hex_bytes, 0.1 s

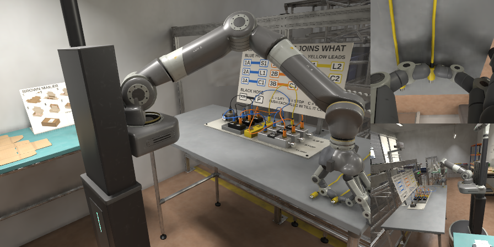R 416 517 686, 2 100 -2, 58 -3 -82, 5, tips 0 -15 157, 30 103 173, 0 12 159, -30 105 171. Base. Camera 521, -3 32 95, 100 8 0

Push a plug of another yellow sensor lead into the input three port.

7FC8047C68037FC80EFFF8008008008007F3805800800800800800800800800800
